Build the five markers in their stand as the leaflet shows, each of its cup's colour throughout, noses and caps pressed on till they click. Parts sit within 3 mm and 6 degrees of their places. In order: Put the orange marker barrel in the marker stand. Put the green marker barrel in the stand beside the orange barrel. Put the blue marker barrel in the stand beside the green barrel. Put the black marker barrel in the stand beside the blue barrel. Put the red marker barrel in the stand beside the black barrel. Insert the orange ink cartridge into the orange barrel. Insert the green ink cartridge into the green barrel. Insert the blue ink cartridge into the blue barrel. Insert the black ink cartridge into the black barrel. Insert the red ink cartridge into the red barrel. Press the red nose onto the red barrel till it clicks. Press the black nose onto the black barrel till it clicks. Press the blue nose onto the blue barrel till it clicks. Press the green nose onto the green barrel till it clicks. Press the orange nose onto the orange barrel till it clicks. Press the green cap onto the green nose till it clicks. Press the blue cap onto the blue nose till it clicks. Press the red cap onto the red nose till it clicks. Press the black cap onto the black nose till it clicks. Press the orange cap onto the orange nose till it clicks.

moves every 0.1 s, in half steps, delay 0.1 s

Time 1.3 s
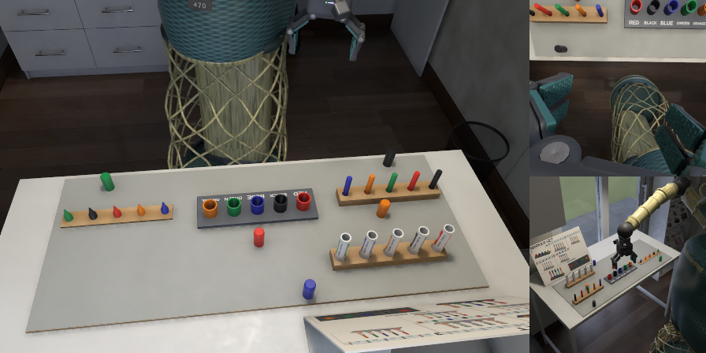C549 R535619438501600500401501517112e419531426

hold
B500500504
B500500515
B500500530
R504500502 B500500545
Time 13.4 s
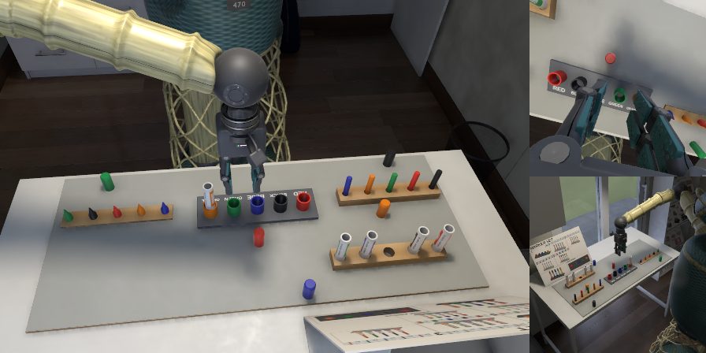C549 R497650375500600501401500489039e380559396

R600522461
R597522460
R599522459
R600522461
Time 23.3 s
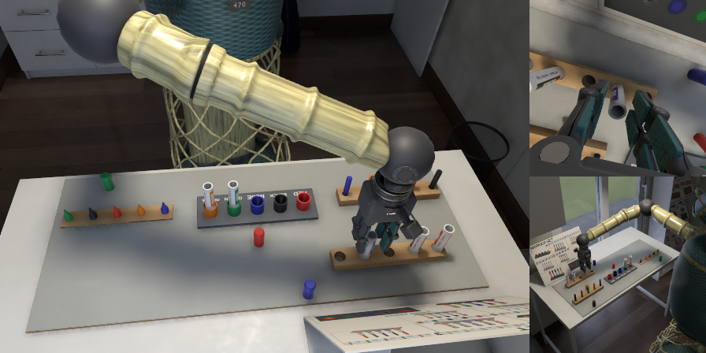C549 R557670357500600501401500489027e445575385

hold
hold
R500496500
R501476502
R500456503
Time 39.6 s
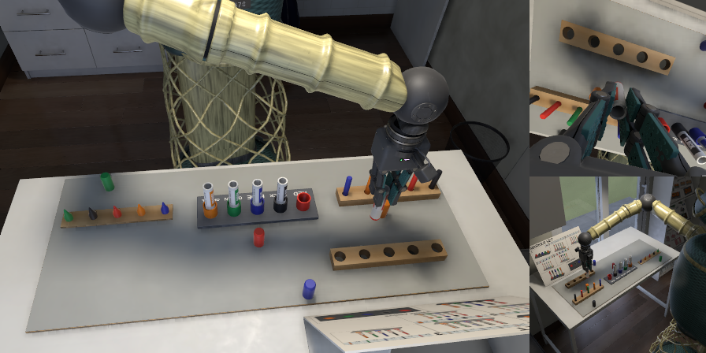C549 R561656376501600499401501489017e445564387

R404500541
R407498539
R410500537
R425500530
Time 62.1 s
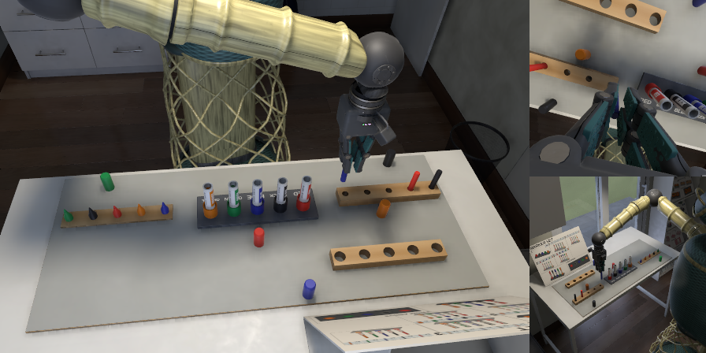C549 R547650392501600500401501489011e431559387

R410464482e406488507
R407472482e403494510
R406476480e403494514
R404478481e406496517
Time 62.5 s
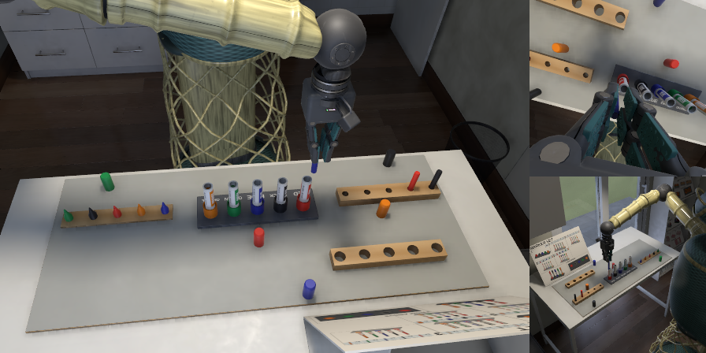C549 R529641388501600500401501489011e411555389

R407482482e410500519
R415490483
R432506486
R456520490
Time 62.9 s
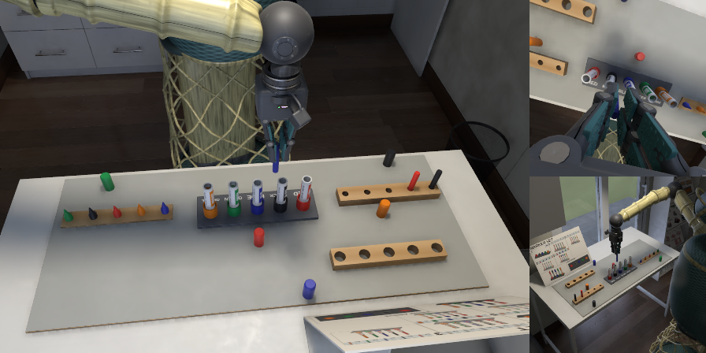C549 R508637384501600500401501489011e390555394

R476520495
R492510499
hold
hold
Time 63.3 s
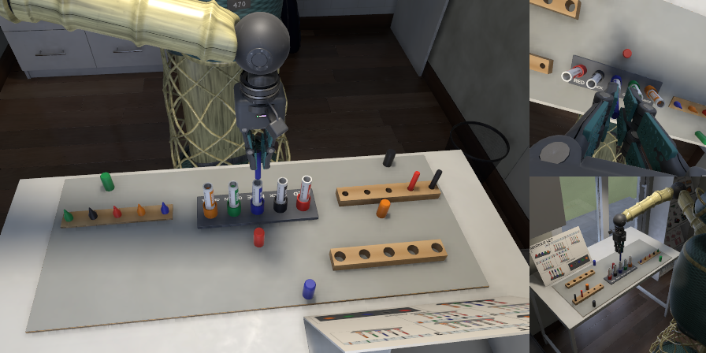C549 R502640383501600500401501489011e384557395

hold
R500510500
R500522500
R500526500
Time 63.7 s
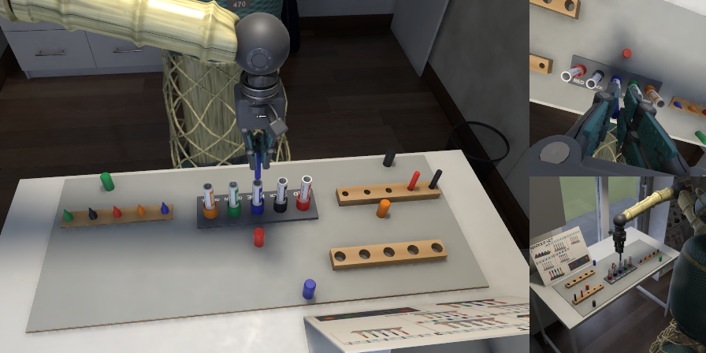C549 R502641383500600500401500489011e384557395

R503528500
R501540502
R500554500
R500560500
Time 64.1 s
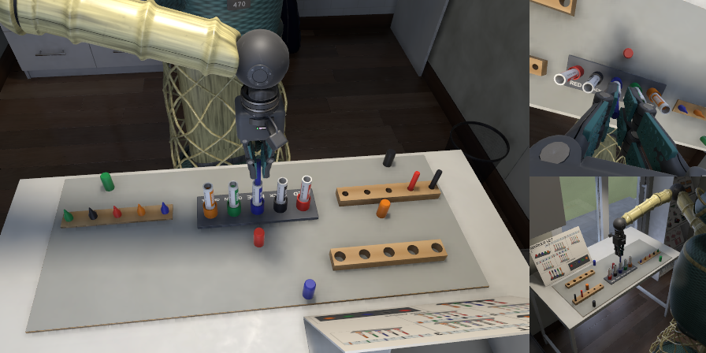C549 R502648383500600500401500489011e385560393

R500554500
R501536502
R501520502
hold
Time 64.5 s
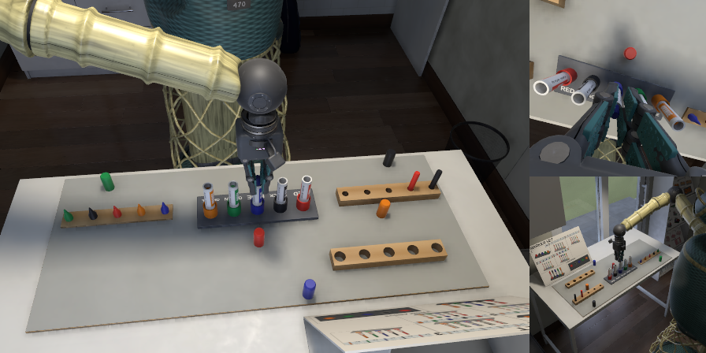C549 R502659383500600500401500489011e387565391

hold
hold
hold
hold
R500500500500500500521
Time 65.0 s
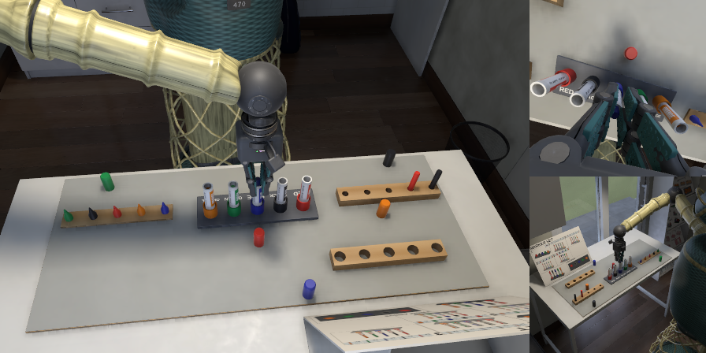C549 R502660383500600500401500489011e387565391

hold
hold
hold
R503496500
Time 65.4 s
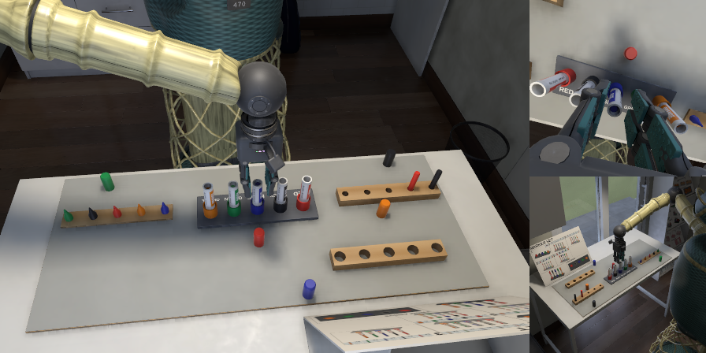C549 R502660383501600500401501489032e387566391

R510482503
R524470505e516490498
R552472509e543488491
R581484512e579494482
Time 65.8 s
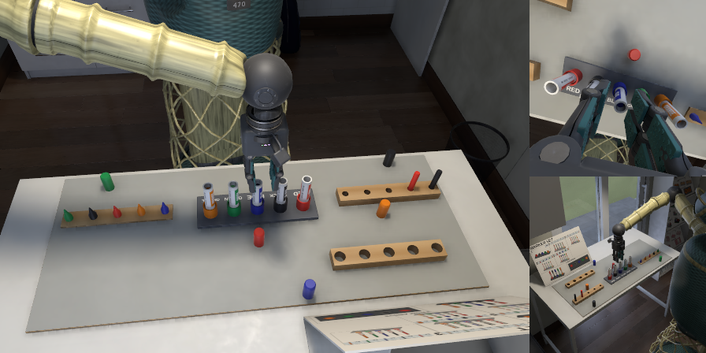C549 R505656383501600500401501489032e389564391

R601496515
R607508518
R609510519
R610512518
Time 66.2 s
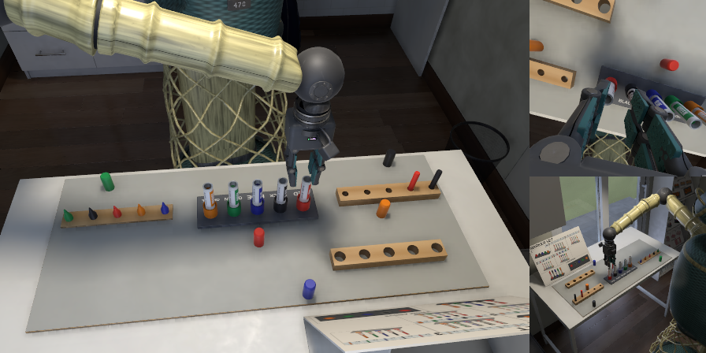C549 R527656387500600500401500489032e409563387

R612514517
R609514516
R607512518
R610512518
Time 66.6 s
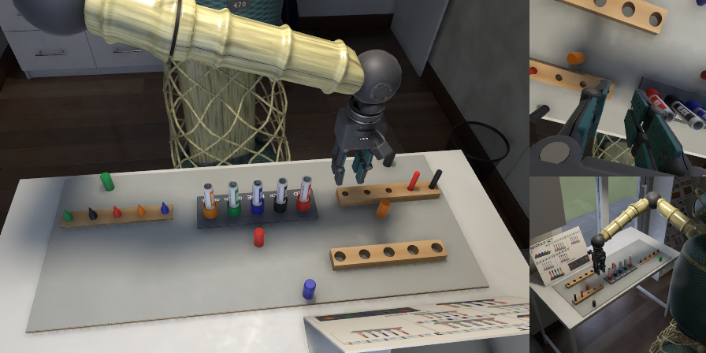C549 R551659391500600501401500489032e433565386

R609512516
R610514518
R610514518
R609512516
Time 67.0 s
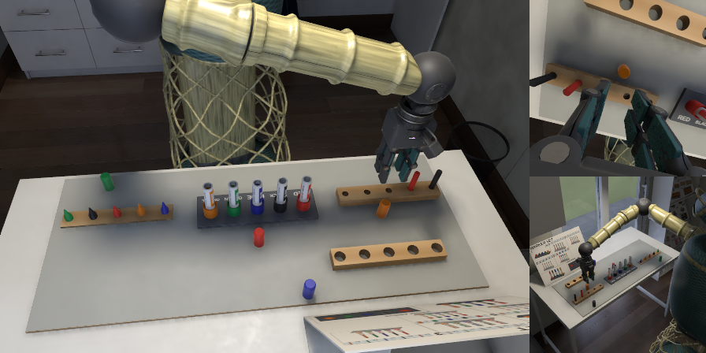C549 R576662395500600501401500489032e457569389

R606512516
R601512515
R586510511
R563508508
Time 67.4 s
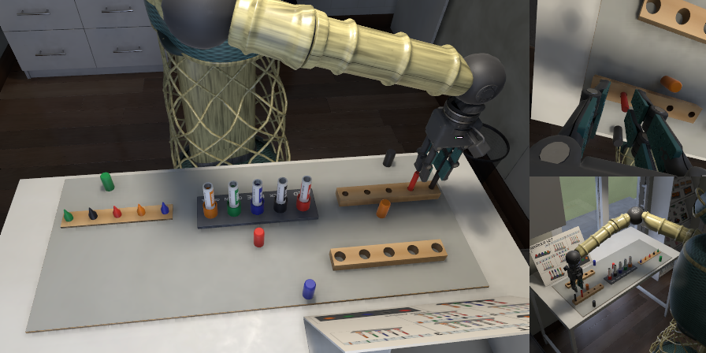C549 R598664398500600501401500489032e479575396

R532504503
hold
hold
hold
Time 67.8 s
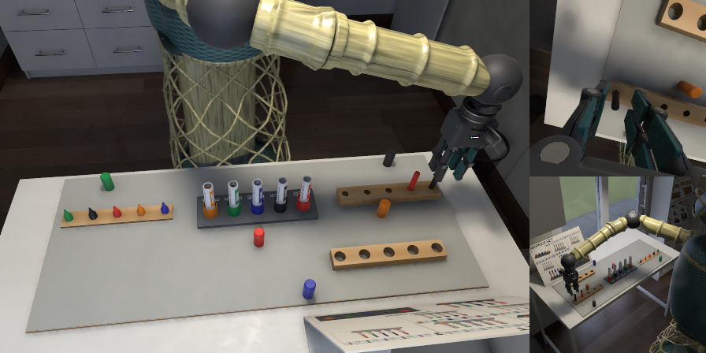C549 R604665399500600500401500489032e487578399

R500518500
R500534500
R500528500
R500514500
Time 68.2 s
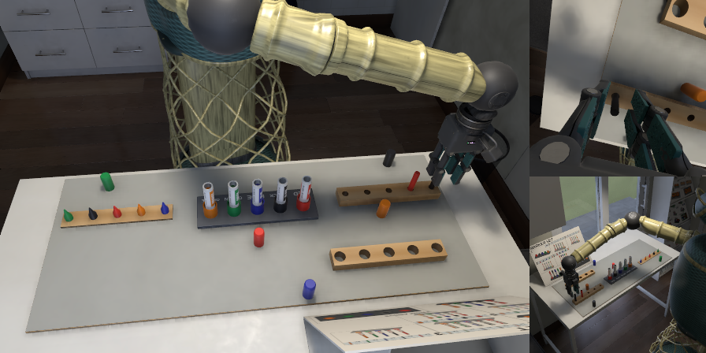C549 R604670399500600500401500489032e488580399

hold
hold
R500498500500500500468
hold
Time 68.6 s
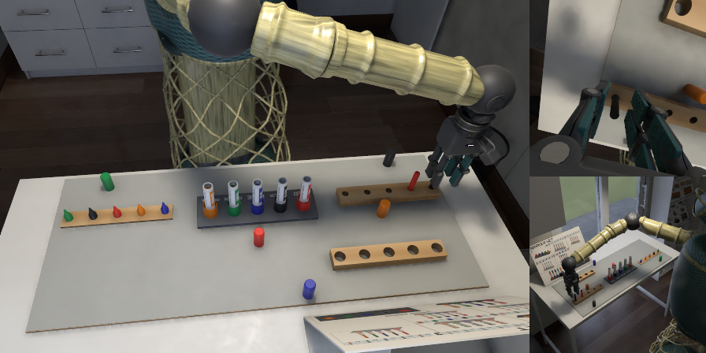C549 R604670399501600500401501489032e488581399

hold
hold
R500496500
R500474500
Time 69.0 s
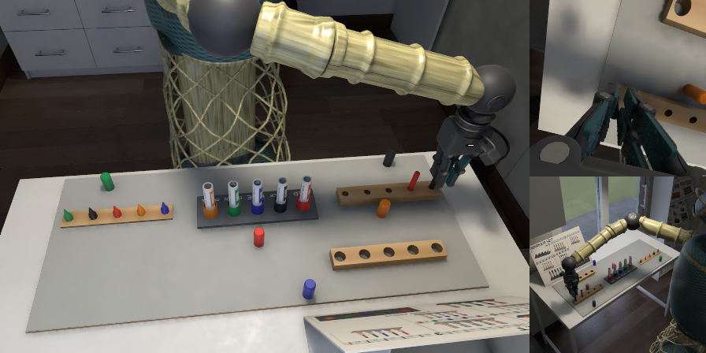C549 R604670399501600500401501489011e488581399

R498448501
R489424498
R475412496
R452420493
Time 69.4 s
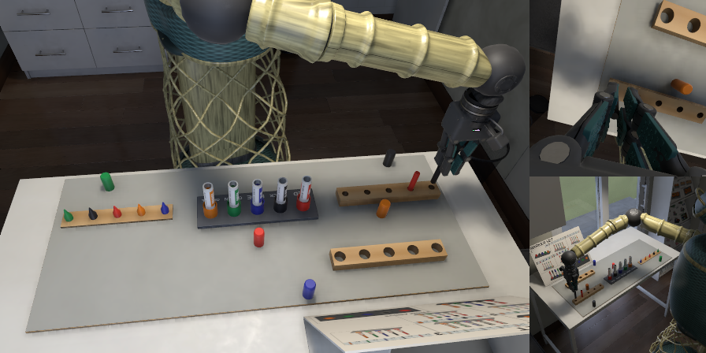C549 R603658398501600500401501489011e486575399

R430438489
R408460486
R395476483
R390488482
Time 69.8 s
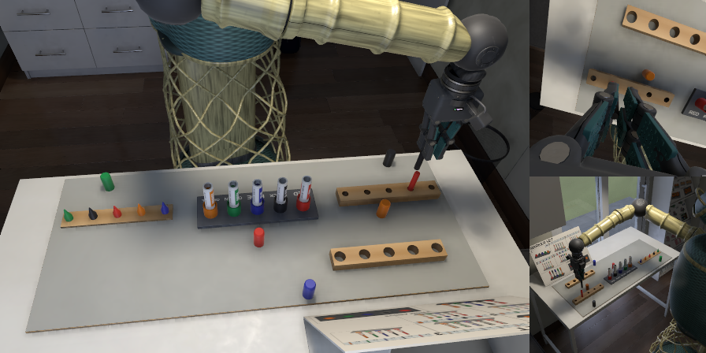C549 R586646396501600500401501489011e470565394

R387492482
R388494483
R391492484
R390492482
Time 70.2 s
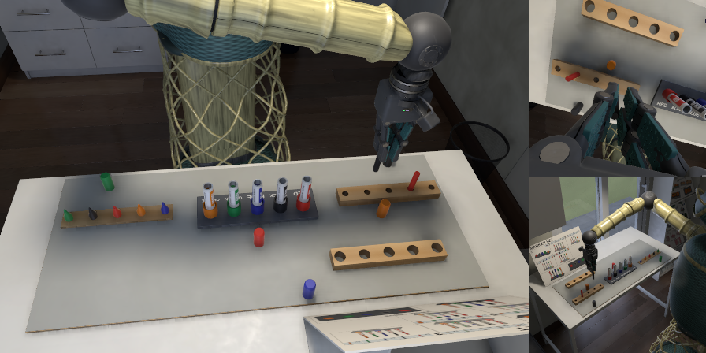C549 R562643392501600500401501489011e447561389

R390494482
R388494483
R390492482
R393492482
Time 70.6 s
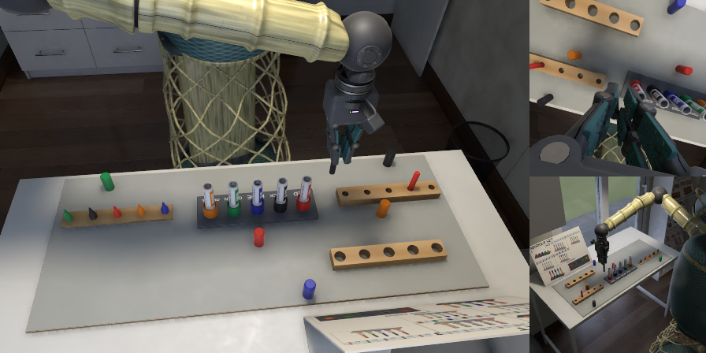C549 R538642388501600500401501489011e423558388

R398494483
R413496487500500503500
R436496490
R466498495
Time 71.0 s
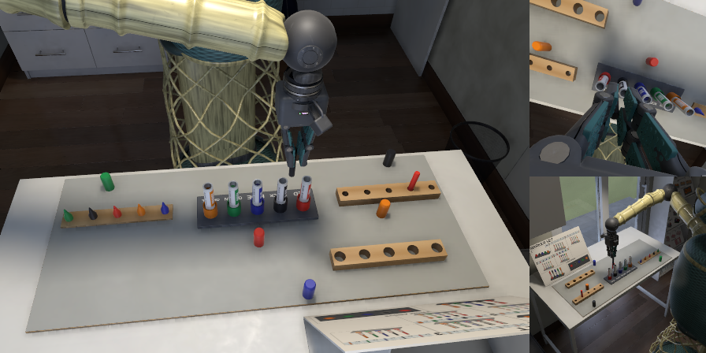C549 R518640385501600499401501489011e401558390

hold
hold
hold
R498510501
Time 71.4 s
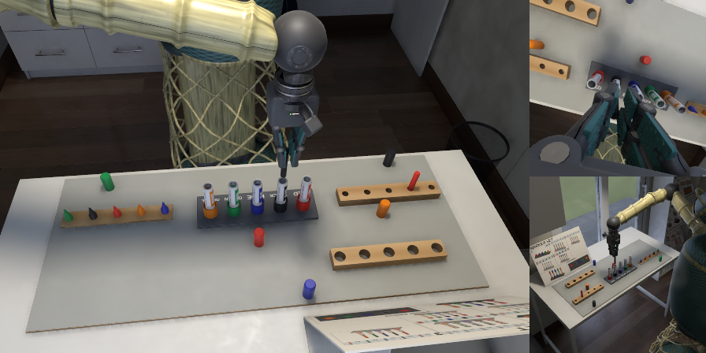C549 R515640384500600500401500489011e397557391

R500522500
R502528499
R503530500
R501540502
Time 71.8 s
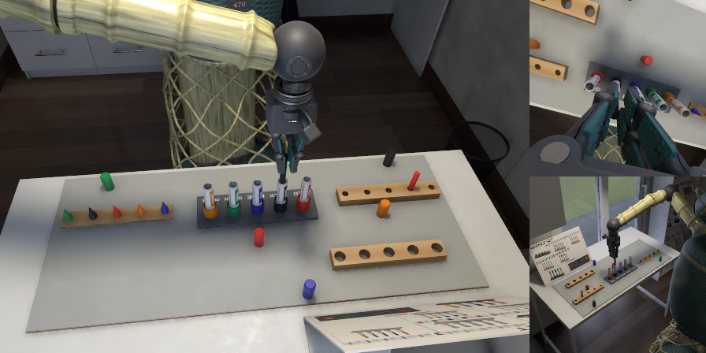C549 R515645384500600500401500489011e398559390

R498554501
R500560500e504536489
R500554500
R500536500
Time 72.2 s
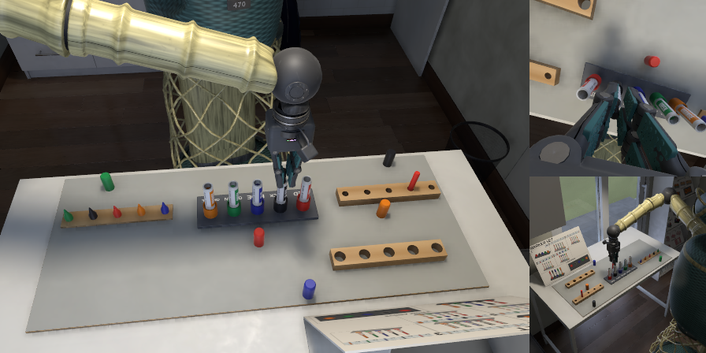C549 R515656384500600500401500489011e399565388

R501518502
R501506502
hold
hold
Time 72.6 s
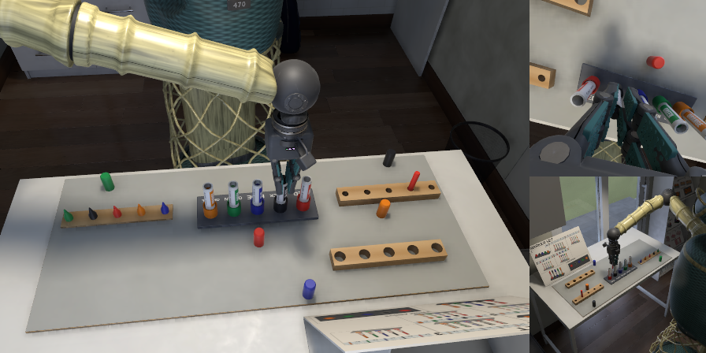C549 R515660384500600499401500489011e400568388

hold
R501500502500500500521
hold
hold
hold
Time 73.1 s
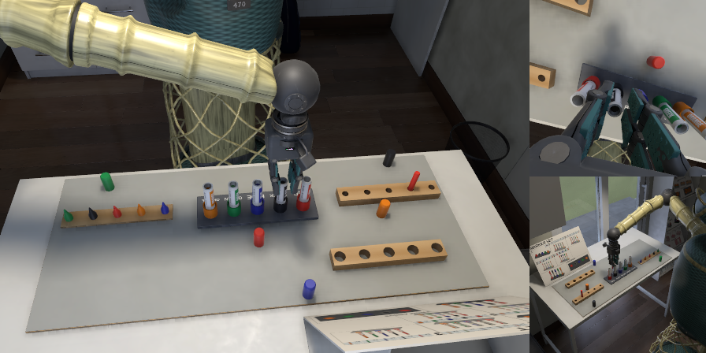C549 R515660384500600500401500489032e400568388

R506490501
R515474504
R538470507
R566478511
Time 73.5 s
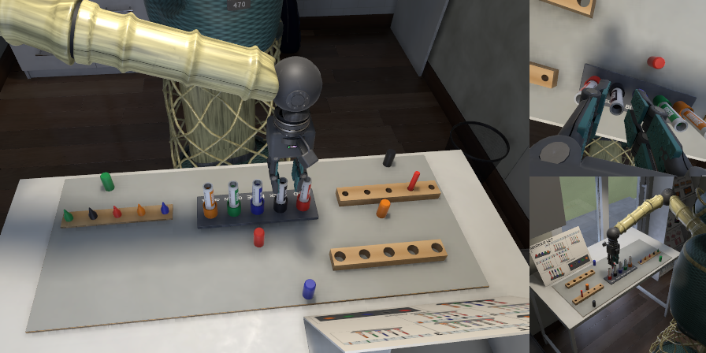C549 R516658384500600500401500489032e401566388

R587494513
R599508516
R604514520
R606514519
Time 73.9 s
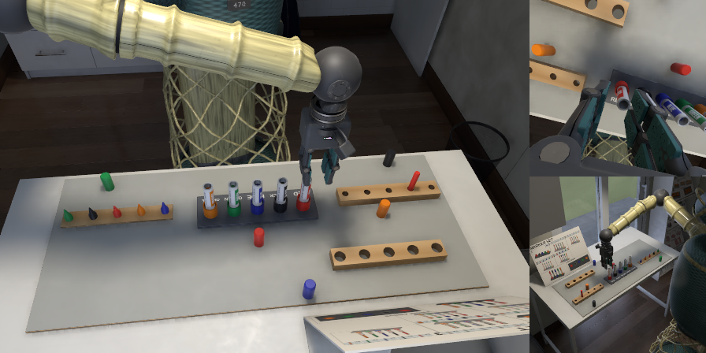C549 R534656387500600500401500489032e418565386

R607516520
R607518520e601528502
R607518518e600526508
R605518517
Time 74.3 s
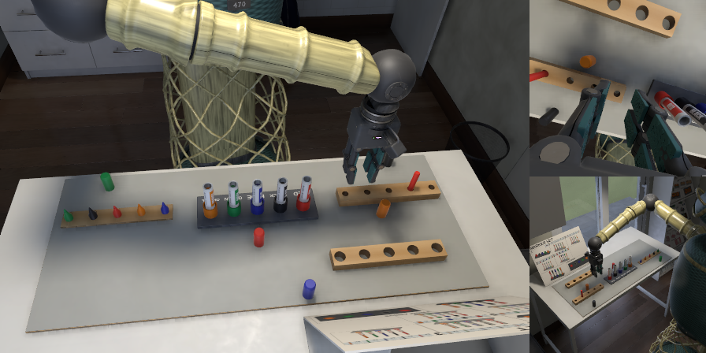C549 R558659392499600500401499489032e442569386

R606516519
R603516518
R591514515
R573512511
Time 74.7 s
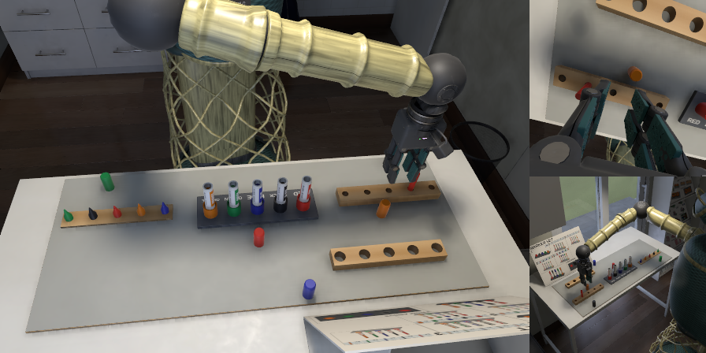C549 R581663396499600500401499489032e465574390

R546508508
R520502503
hold
R499500498500500497500
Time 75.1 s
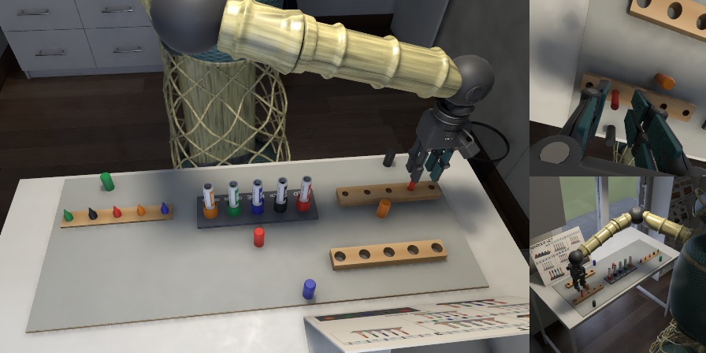C549 R592665398499600500401499489032e475576394

hold
R500500500
R500508500
R500526500
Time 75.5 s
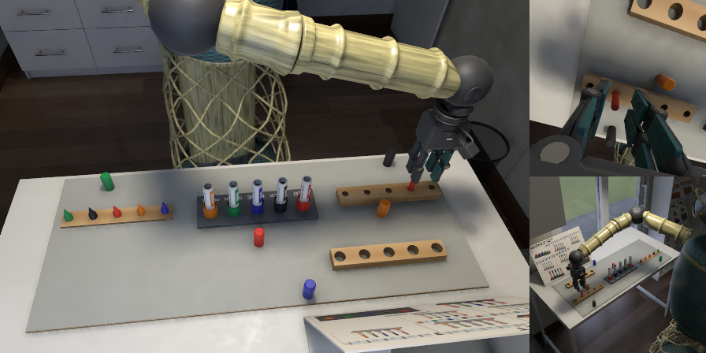C549 R592665398501600500401501489032e475577393

R500532500
R500522500
R498508501
hold
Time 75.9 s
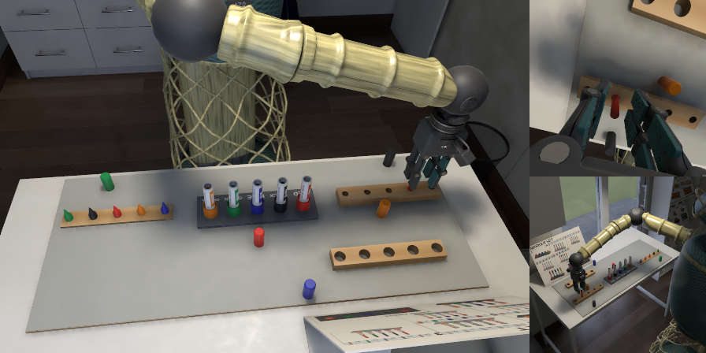C549 R592670397501600500401501489032e475580393

hold
R501500502500500500468
hold
R500500500
